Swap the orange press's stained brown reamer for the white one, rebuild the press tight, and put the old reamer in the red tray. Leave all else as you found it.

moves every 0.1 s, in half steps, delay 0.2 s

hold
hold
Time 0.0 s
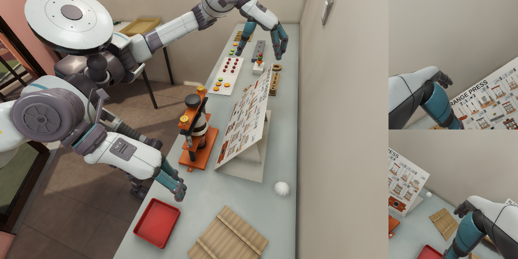C547 R463604303500600500593500463119t521486652i530630654m506630655e328548278 L551588415500600500407500537119t522514652i530370654m506370654e507586526

Li501500500m501500500
Li503500500m502500500
Lm503500500
Li503499500
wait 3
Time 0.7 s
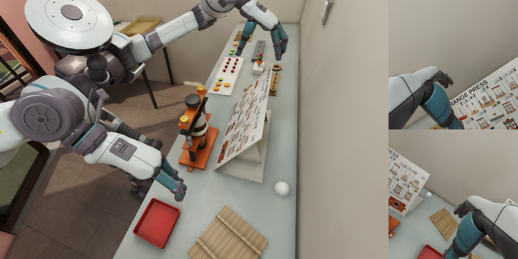C547 R463604303500600500593500463119t521486652i530630654m506630655e328548278 L551588415500600500407500537119t522514652i534370653m509370654e507586526

hold
hold
Ri501500500m501500500
Ri503500500m502500500
Rm503500500
Ri503501500
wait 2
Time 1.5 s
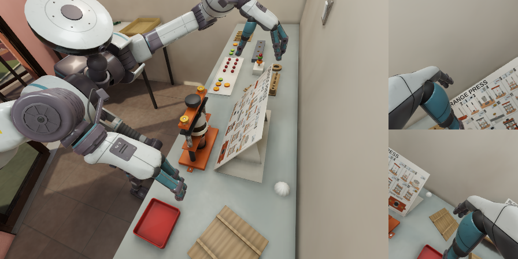C547 R463604303500600500593500463119t521486652i533630654m509630655e328548278 L551588415500600500407500537119t522514652i534370654m509370654e507586526

hold
R500498500i500497501 L497500495500502500500i500501500
R507484498t500503501i500494501m500496500 L480500466500512500500t500497501i500504501m500504500
R512468495t500507501i500491501m500493500 L461500436500522500500t500493501i500507501m500507500
R514462493t500510501i500490500m500490500 L453500421500526500500t500490501i500509501m500510500
R514464493t500511501i500490500m500489500 L451500419500528500500t500489500i500510500m500511500e515492452
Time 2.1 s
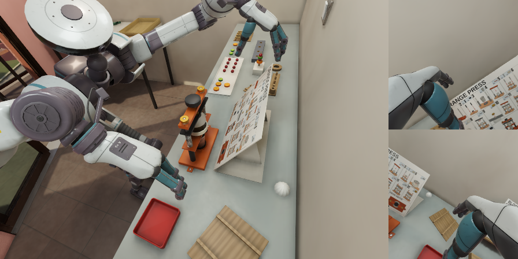C547 R464601303500600500593500463119t521488652i534625655m509628655e329546279 L548588410500600500410500543119t522513652i534372654m509372654e509586521

R514462493t500510500i500489500m500489500 L451500421500528500500t500489500i500510500m500511500
R512464495t500511500i500489500m500489500 L455498428500526500500t500489500i500511500m500511500
R509476496t500511500i500489500m500489500 L471500453498516499500t500489500i500511500m500511500
Rt500511500i500489500m500489500 Lt500489500i500511500m500511500
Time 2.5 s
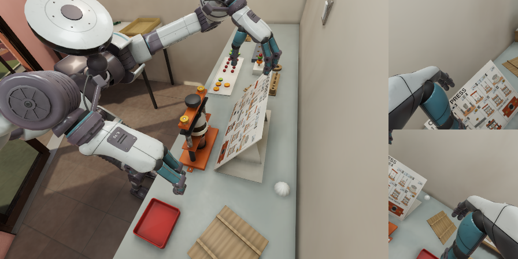C547 R467593302500600500593500463092t522501653i534612655m509615654e331542282 L538588392500600501420499560093t522499653i534385655m509385654e513585510

Rt500511500i500489500m500489500 Lt500489500i500511500m500511500
Rt500510500i500489500m500489500 L501500504499500502500t500489500i500511500m500512500
Rt500509500i500495500m500488500 Lt500490500i500511500m500512500
Rt500509500i500495500m500495500 Lt500491500i500505500m500505500
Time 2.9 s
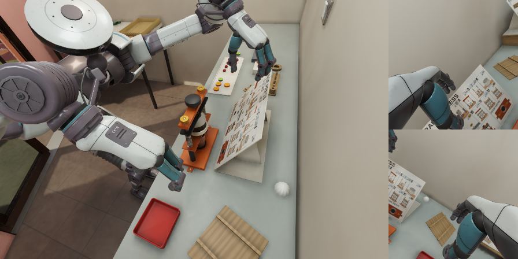C547 R468591302500600500593500463065t522514653i534598655m509601655e332541282 L535588389500600500423500564066t522486653i534399655m509399654e513585509

Rt500502500i500497500m500495500 Lt500498500i500504500m500504500
Rt500503500 Lt500498500
Ri500498500 Lt500499500i500503500m500502500
Rt500501500 Lt499500500i500501500 B497500504
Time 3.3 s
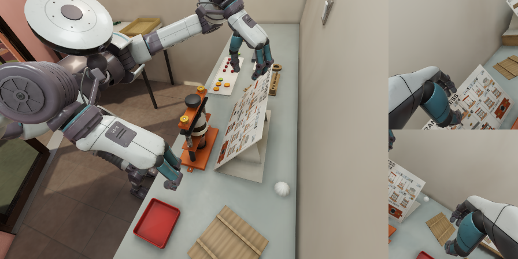C547 R468591302500600500593500463050t522522653i534592655m509593655e331541282 L535589388500600500423499564050t522477653i534407655m509407654e513585509

Rt500503500i500499500m500499500 Lt500498500i500502500m500501500 B487500517
Rt500502500i500501500m501500500 Li500499500m501500500 B473499535
Ri500501500 Lt500499500 B460498550
Li500499500 B452497560
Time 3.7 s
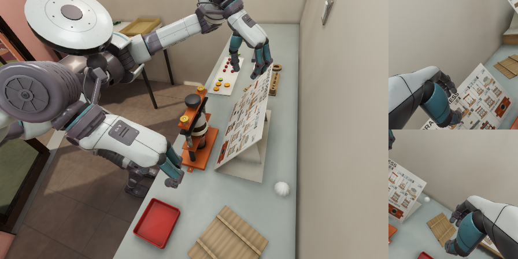C547 R470592306499600501594501466046t521524654i534591655m509591654e334541282 L535590395499600501421499561047t522476653i534410655m509409654e504585518

B449496564
Lm499500500 B451496563
B458497555
B468498542
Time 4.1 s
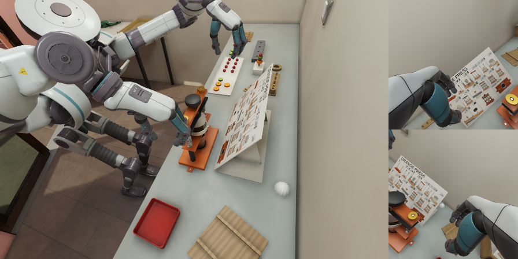C547 R470591335500600500599500484046t522525654i534591655m510591654e343541287 L518588435500600500411500546047t522475653i534408655m510409654e466585551

B481499525
hold
hold
hold
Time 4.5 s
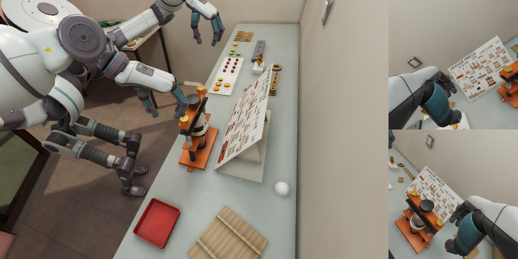C547 R469591352500600499600500495046t522525654i534591655m510591654e347541289 L505588456500600500407500536047t522475653i534408655m509409654e446585563

hold
hold
hold
hold
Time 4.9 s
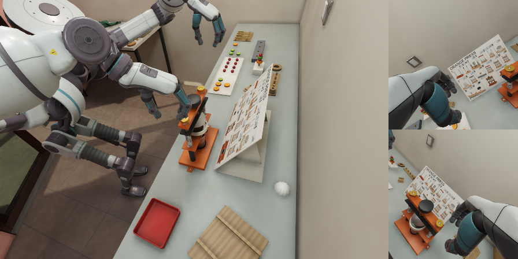C547 R470592351500600500600500494046t522525653i534592655m510591654e347541289 L507589455499600500407499537047t522475653i534408655m509409654e448585562

hold
hold
hold
R503502505 L495500488500502500500
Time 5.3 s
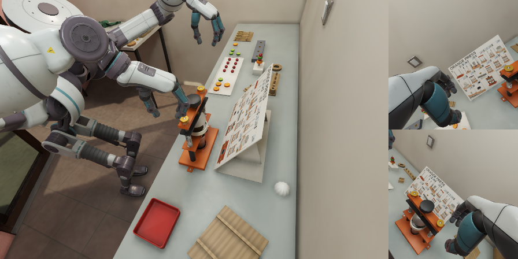C547 R470591351500600500600500495046t522525653i534592655m510591654e347541289 L507589455500600500407499536047t522475653i534408655m509409654e447585562

R508506508 L493504471500504500500
R512508507500502500500 L492510452500506500500
R512508507 L490512437500508500500
R512508507 L486512428500510500500
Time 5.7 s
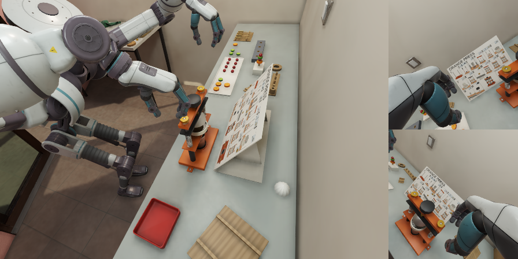C547 R471592352500600500600500494046t522525654i534592655m510591654e349539290 L506589451500600500408500538047t522475653i534408655m509409654e450585559

R512508509 L484512421500512500500e526494451
R512508509 L482512419500512500500e524490450
R510506509 L482512419498510499500
R510506509500502500500 L482514419498510499500
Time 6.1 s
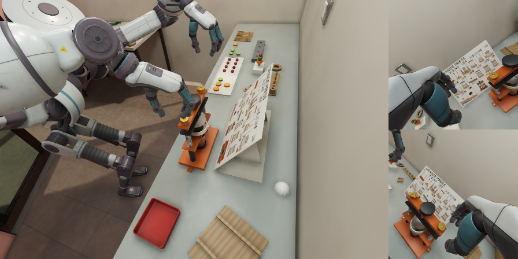C547 R474594354500600500600500494046t522525653i534592655m510591654e352537292 L503592435500600501411499546047t522475653i534408655m509409654e455584548

R512508509 L482514419498512499500
R512508509 L484514419500512500500
R512508507501502498500 L484514419500512500500e520500441
R511508507 L485512426498510499500e516498448
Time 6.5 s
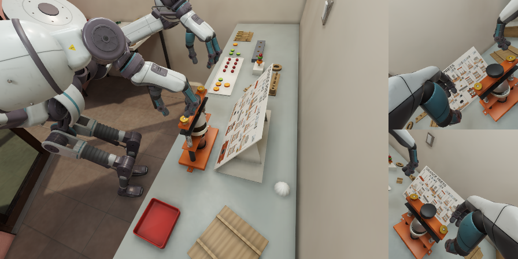C547 R476595356499600500600501493046t522525654i534592655m510591654e355535294 L499595417499600500415499553047t522475653i534408655m509409654e461585535

R510508509e512494507 L485510434498508499500e513498452
R510506509 L489508449500508500500
R510502509 L492502467
R505506505 L496506484498502499500
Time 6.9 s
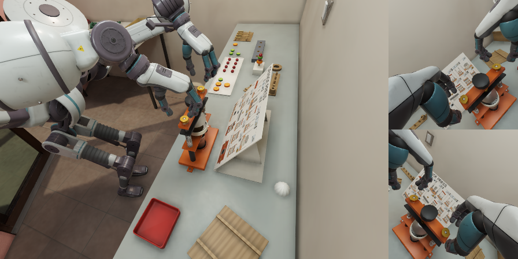C547 R479597358500600500600500492046t522525654i534592655m510591654e357533296 L496597402499600500419499559047t522475653i534408655m509409654e464583524

R503502503
L500500500
hold
hold
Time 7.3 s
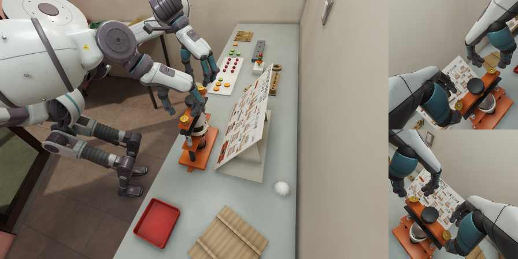C547 R480598359500600500600500492046t522525653i534592655m510591654e358532296 L495598399500600500420500560047t522475653i534408655m509409654e464584522

hold
R499516504 L502520501
R497534505500502500500 L504540501
R501540502 L506546500
R506534500 L507538498
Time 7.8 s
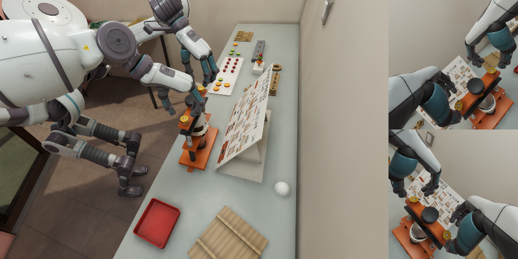C547 R479600359500600500600500492046t522525653i534592655m510591654e359533296 L495600399500600500420500560047t522475653i534408655m509409654e465587523

R511524499 L510524492
R516512496 L512510487
R523502485 L509504475e504494478
R526500474 L507502465e504486468
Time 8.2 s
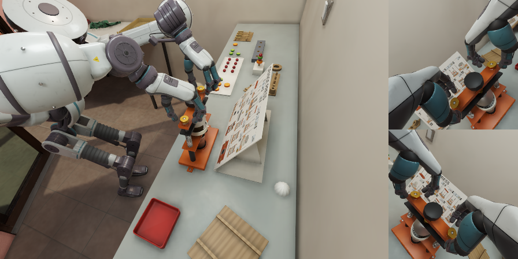C547 R481606359500600500600500491046t522525653i534592655m510591654e362533296 L497607398500600500420500560047t522475653i534408655m509409654e465590522

R530500473 L512500464t501497500e505490466
R534502480t498507499 L521502466t502494500
R537502500t500510499 L534502482t501490499
R535502516t502511499 L539502500t499489499
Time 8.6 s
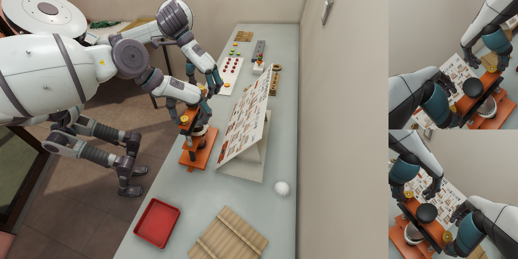C547 R486606355500600500600500491054t520517654i534592655m510591654e364534296 L498607391500600500420500560054t522482654i534408655m509409654e466589516

R525500531t505511499 L537500518t496491499
R510500540t508509499 L527500530t493495499
R492498539t511503500 L513500539t491500500
R477500533t510496501 L497500541t491505500
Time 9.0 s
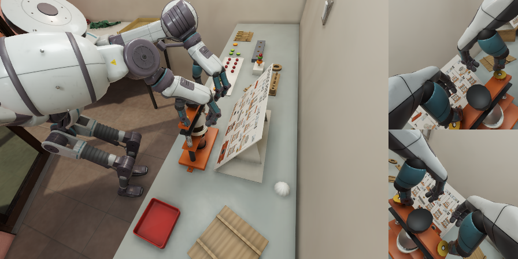C547 R492606357500600500600500491040t514531652i534592655m510591654e370531300 L505607390499600500420499560040t527469653i534408655m509409654e467589515

R467500516t507492502 L481500532501502498500t493510501
R463500500t504490502 L468500518t496512501
R467500483t500489502 L463500500t500512502
R479502472t497489502 L466500487t503509501e499490496
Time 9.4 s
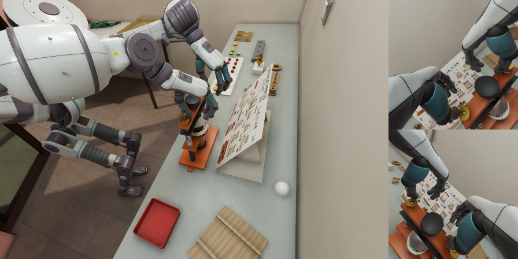C547 R488606363500600500600500491038t527533652i534592655m510591654e367530300 L505607398500600500420500560040t517468652i534408655m509409654e465591522

R493502465t494492501 L478500473t505505501
R508502463t491496501 L490500466t507502501
R520504470t490501500 L505502466t507498501
R532502482t491506499 L520500470t506494500
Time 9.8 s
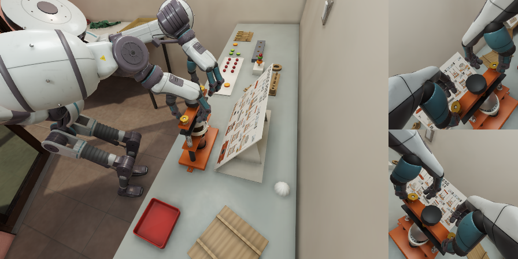C547 R484606358500600500600500491053t529518654i534592655m510591654e363533296 L498607395500600500420500561053t516482653i534408655m509409654e466589519

R535502499t494509499 L532502482t504491500
R533502515t499511499 L538502498t501488499
R523500529t503511499 L535502516t497488499
R511498536t508511499 L529500531t494490499
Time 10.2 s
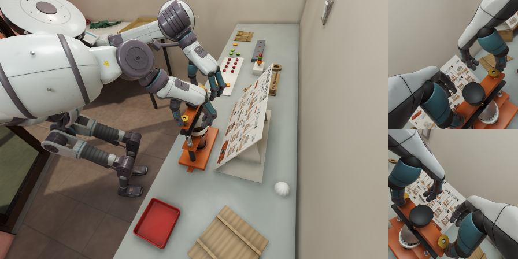C547 R490606355500600500600500491054t514517653i534592655m510591654e368532298 L502607389500600500420500560053t527482654i534408655m509409654e467589514

R495498540t513508500 L516500540t490495499
R480500538t515502501 L499502543t488502500e494500540
R467502522t514494503 L482502537t489508501e494502538
R460502504t509489503 L469500523t492514502e496502524
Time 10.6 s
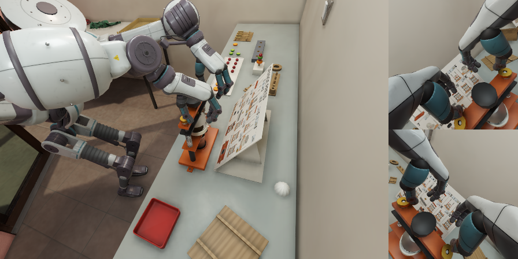C547 R492606361500600500600500492034t515537650i534592655m510591654e370529301 L506607393500600500420500560033t526462651i534408655m509409654e466589519

R465498482t504488502 L463498500t497514502
R477500469t500488502 L465498484t500511501
R493504465t495491501 L476502473t503507501
R507502465t493494501 L492500467t506503500
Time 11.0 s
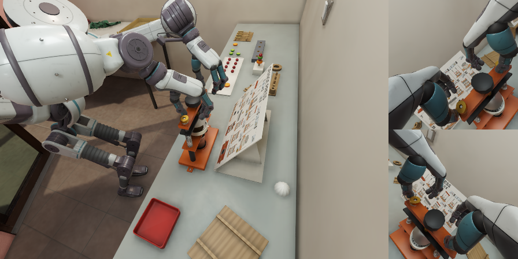C547 R485606361501600500600499491043t531528653i534592655m510591654e364532298 L501607398500600500420500560046t514475653i534408655m509409654e465590522

R522502471t492499500 L509500467t507500500
R532502482t491505499 L520500470t508495500
R536502497t492511499 L530502481t506490500
R536502514t496515499 L538502496t503487499
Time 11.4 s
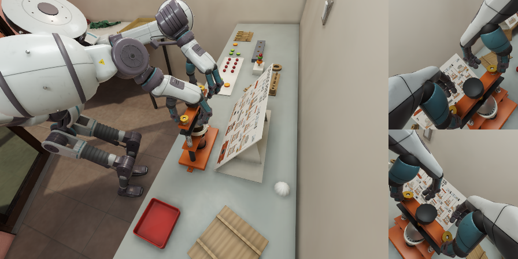C547 R486606355500600500600500491060t525511654i534592655m510591654e364534296 L499607391500600500420500561058t519487653i534408655m509409654e466589515

R526502528t501517499 L538502514t499485499
R513500537t507516499 L530502529t495489499e497498520
R496498538t510511499 L518500540t491491499
R480498536t515507500 L503500542t488499500
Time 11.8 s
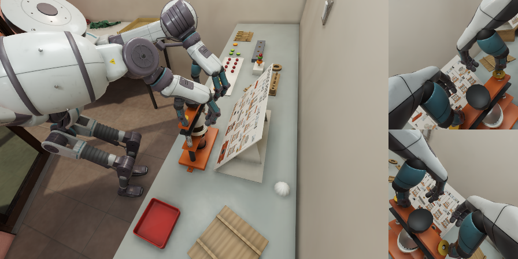C547 R491606357500600500600500491048t509523652i534592655m510591654e369531300 L504607390500600500420499560046t533475653i534408655m509409654e467589515

R469498525t515497502 L484502537t487506501
R461500506t511490503 L469502525t489513502
R465500484t506487503 L462500502t494516503
R474502472t501486502 L466500487t498514502
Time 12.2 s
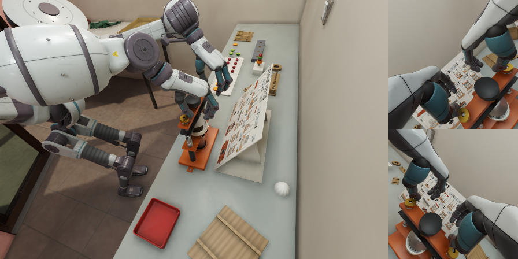C547 R488606363500600500600500491033t525538651i534592655m510591654e367530300 L505607398500600500420500560033t519462651i534408655m509409654e465590522

R487504478t496488502 L479500486t503511501
R497504489t493491501 Lt506506501
Rt492495500 Lt507502501
R501500498t491499500 Lt506499500
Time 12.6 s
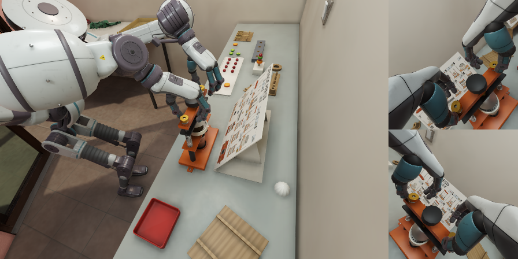C547 R484606360501600500600500491049t531523654i534592655m510591654e363532297 L499607396500600500420500561052t514480653i534408655m509409654e465590521

Rt491501500 Lt505497500
Rt492504500 Lt504496500
R503500490t495505499 L498500491t503495500
R510500480t498505499 L497500479t502494500
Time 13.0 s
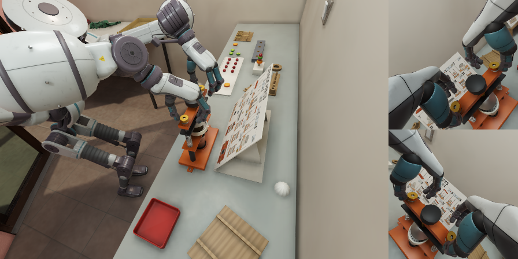C547 R484606359500600500600500491052t521519654i534592655m510591654e363533297 L499607396500600500420500560052t521481654i534408655m509409654e465590521

R517500474t499506499 L502500469t502493499
R527500478t500508499 L513502466t502492499
R534500490t501509499 L526502474t500490499e503490474
R537502510t503509499 L536502489t498490499
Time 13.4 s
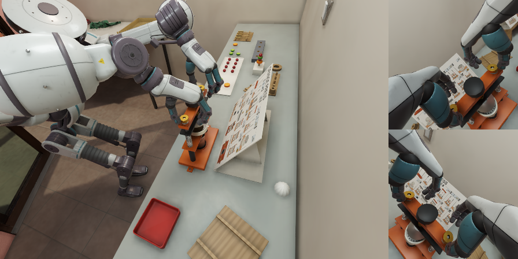C547 R486606355500600500600500491052t517519653i534592655m510591654e364534296 L498607392500600500420500560053t524481654i534408655m509409654e466589516

R529502524t505508499 L537500508t496491499
R515500535t507507500 L533502525t494494499
R500500539t510503501 L520500534t492499499
R484500537t510497502 L504500538t491504500
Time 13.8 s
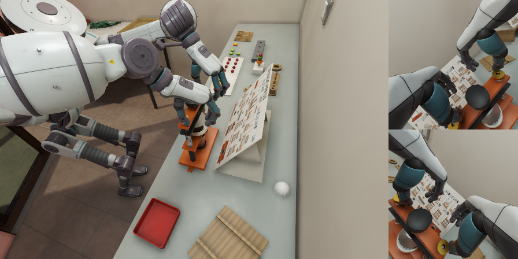C547 R492606356500600500600500491042t514529651i534592655m510591654e369531300 L505607389500600500420500560040t528469653i534408655m509409654e466589515

R472500526t509492502 L488500536t493508501
R464500509t505489502 L472500526t495511502
R465502491t501488502 L464502509t499512502
R471502478t498489502 L465502493t501511501
